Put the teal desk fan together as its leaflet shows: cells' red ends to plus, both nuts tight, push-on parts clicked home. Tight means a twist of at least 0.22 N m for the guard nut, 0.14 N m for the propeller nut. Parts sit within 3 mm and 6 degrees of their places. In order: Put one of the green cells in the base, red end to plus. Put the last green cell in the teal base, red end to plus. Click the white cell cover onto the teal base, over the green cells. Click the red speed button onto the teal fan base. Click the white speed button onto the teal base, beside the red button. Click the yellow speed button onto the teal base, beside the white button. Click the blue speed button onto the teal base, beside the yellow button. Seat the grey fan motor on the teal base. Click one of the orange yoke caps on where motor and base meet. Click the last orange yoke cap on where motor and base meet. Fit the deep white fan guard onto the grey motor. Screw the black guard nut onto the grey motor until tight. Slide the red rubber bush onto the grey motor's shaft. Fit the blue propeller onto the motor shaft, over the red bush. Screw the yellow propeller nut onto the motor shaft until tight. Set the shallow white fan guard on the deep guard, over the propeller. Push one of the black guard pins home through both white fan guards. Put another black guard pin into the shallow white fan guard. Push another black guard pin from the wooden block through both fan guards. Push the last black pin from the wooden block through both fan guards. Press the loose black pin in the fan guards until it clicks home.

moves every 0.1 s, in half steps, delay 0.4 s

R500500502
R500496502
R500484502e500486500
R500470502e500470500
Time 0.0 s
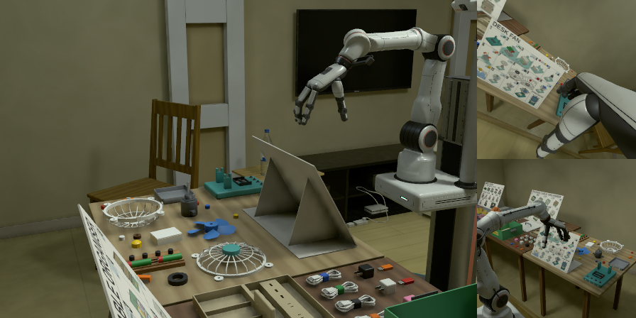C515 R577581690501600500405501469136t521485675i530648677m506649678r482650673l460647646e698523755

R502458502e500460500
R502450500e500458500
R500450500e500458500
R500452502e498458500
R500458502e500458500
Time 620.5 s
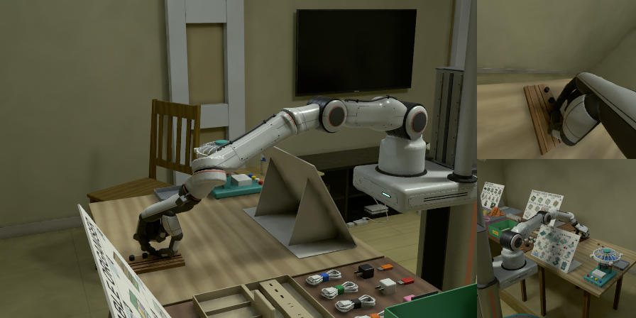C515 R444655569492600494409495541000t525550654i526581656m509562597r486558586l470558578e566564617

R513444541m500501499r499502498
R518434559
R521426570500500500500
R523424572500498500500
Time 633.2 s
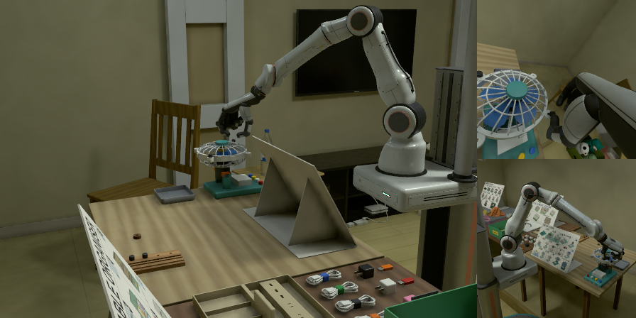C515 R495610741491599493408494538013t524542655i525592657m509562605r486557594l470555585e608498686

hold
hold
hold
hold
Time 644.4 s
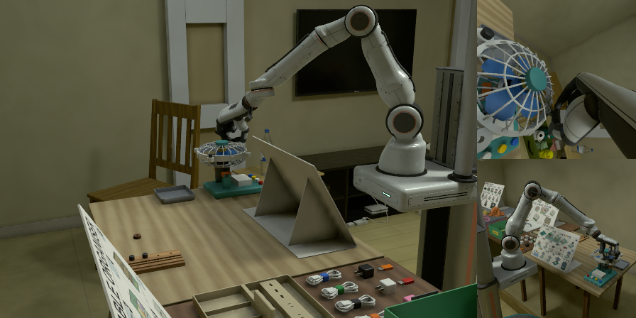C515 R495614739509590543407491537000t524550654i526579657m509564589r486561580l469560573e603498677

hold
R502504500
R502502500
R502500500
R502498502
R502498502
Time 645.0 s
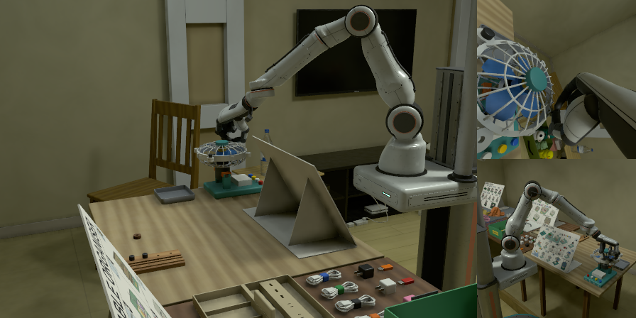C515 R495614739509590543407491537000t524550654i526579657m509564589r486561580l469560573e603498677

R502498502
R502498502t502508497i502491496r500500499l500500499
Rt502505498i501494497
hold
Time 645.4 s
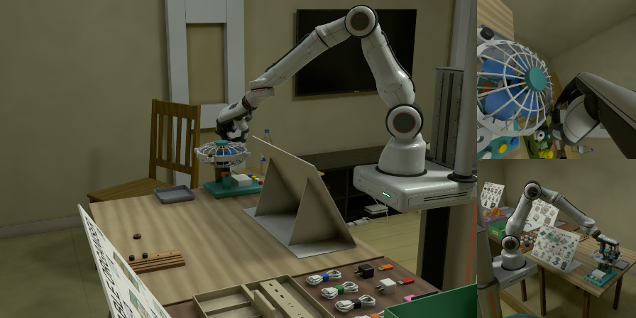C515 R495613740509590543407492537000t524550654i526579657m509564589r486561580l469560573e603498677

Rl501500500
Rt501506498
hold
hold
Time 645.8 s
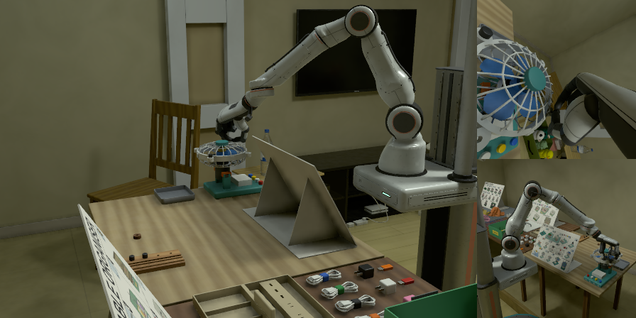C515 R495613740509590543407492537000t525550654i526579657m509564589r486561579l468560572e603498677

R500498498
R498498498
R498500500
R500502500t501507497i501493496
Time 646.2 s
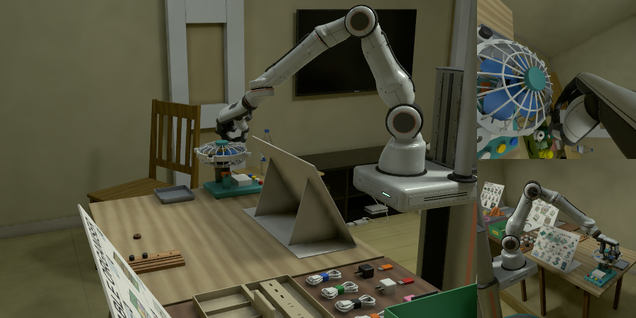C515 R495613740509590543407492537000t525550655i526579657m509564589r486561579l469560572e603498677

R502502500
R502502498
hold
hold
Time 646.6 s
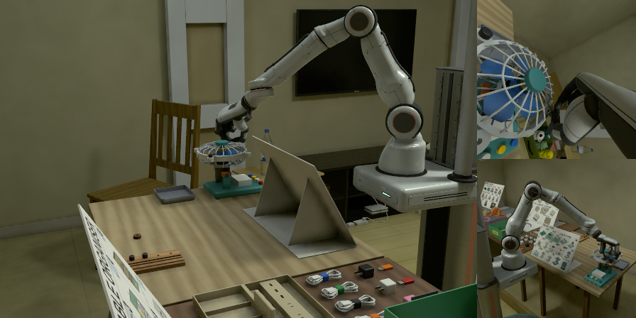C515 R494614740509590543407492537000t525550655i526579657m509564589r486561579l469560572e603498677

Rt501508497i501492496
Rt502510496i502491495
Rt502511496i502490495
Rt502512495i502489494
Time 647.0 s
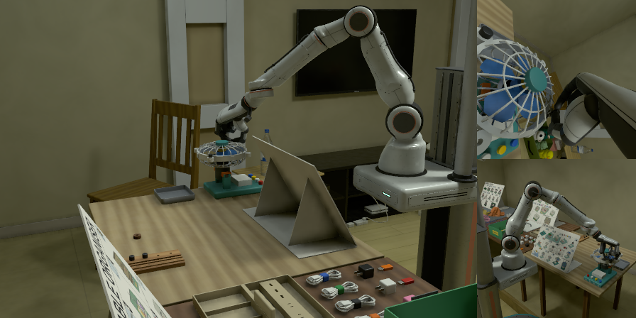C515 R494614740509590543407492537000t524550654i526579657m509564589r486561579l469560572e603498677

Ri502488494
hold
hold
R502500500
R502502500
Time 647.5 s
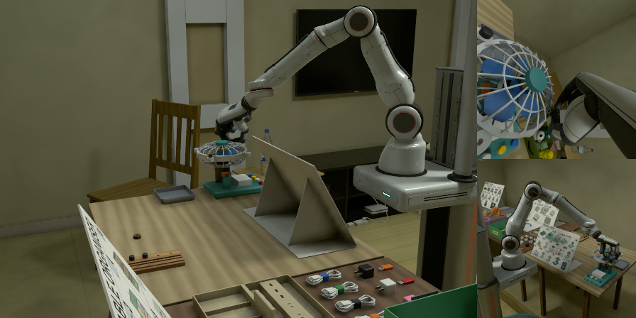C515 R494614740509590543407492537000t524550655i526579657m509564589r486561579l469560572e603498677

hold
R502504500
hold
R502504498
hold
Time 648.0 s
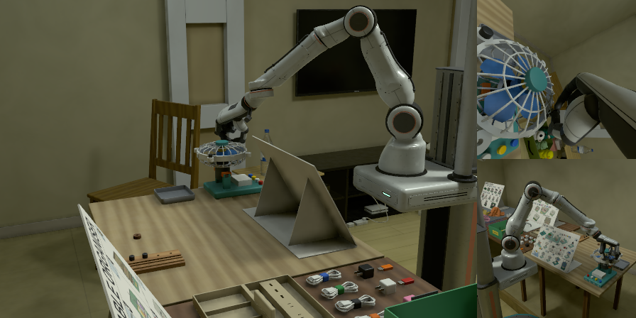C515 R494614740509590543407492537000t524550655i526579657m509564589r486561579l469560572e602498677

hold
hold
hold
hold
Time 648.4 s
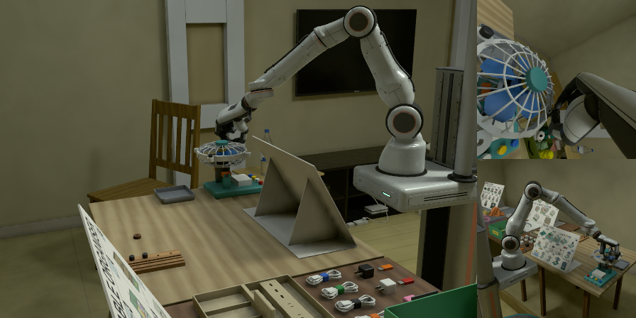C515 R494614740509590543407491537000t524550655i526579657m509564589r486561579l469560572e602498677

R502502500t502514494i503486492
Rt502516492i503484490
R502504500
R502506500t503517492i504483490
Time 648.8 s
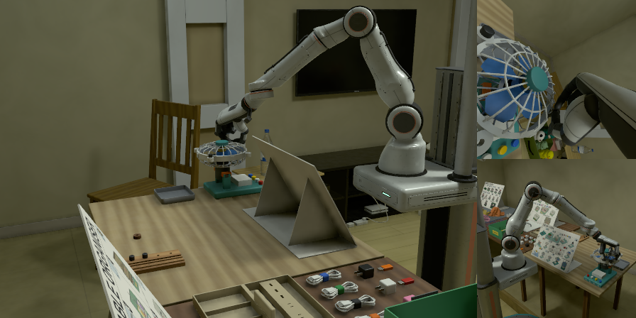C515 R494615740509590543407492537000t524550655i526579657m509564589r486561579l469560572e602498677

hold
R504506498
hold
hold
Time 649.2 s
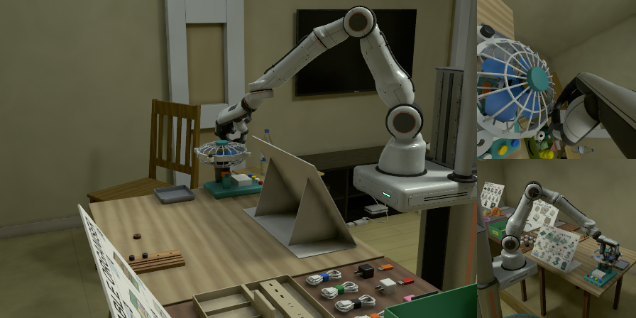C515 R494615740509590543407492537000t524550654i526579657m509564589r486561579l469560572e602498677

hold
hold
hold
R502502500t504521490i504479487
